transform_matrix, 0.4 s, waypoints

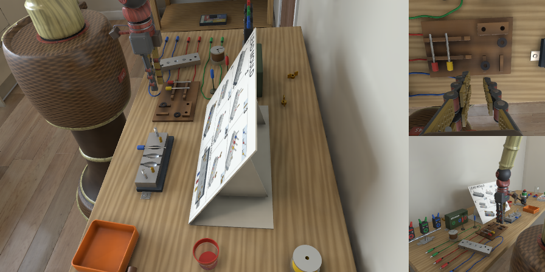R 407 -158 94, 0 -1 -100, 11 -99 1, 22. Camera 788 -915 672, -22 67 -71, 97 21 -10
matrix: 0.994 0.112 -0.004 0.407 0.112 -0.994 -0.007 -0.158 -0.005 0.007 -1.000 0.094; gripper: 0.022

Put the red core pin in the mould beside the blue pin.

matrix: 0.994 0.112 -0.008 0.405 0.112 -0.994 0.001 -0.071 -0.008 -0.002 -1.000 0.081
